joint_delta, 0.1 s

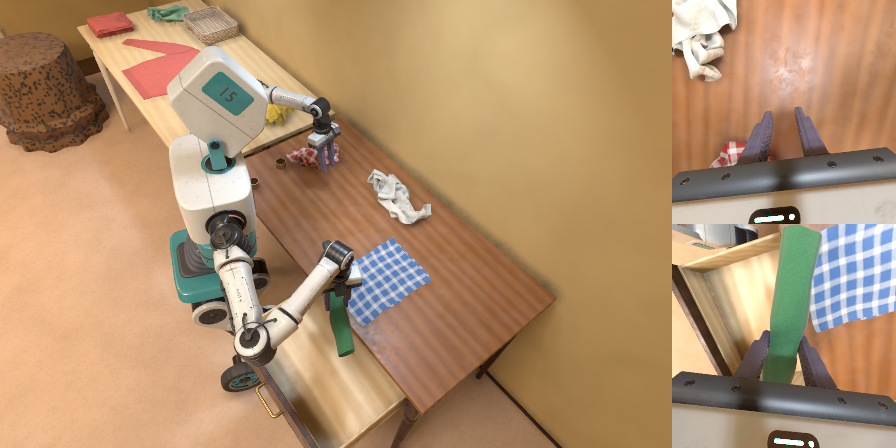R joints 108 94 -95 126 -83 101 -51, 309 -406 933, 1 1 -100, 99 -11 1, 46. L joints 87 50 -80 102 -89 88 -7, 485 202 911, 9 -15 -99, -86 -51 -1, 36. Torso joints 307. Base. Camera 51 -1027 2118, 23 60 -77, 94 -33 3

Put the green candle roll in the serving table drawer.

R524566476484470516450497 L501500500500500501500500 T499 B500500500
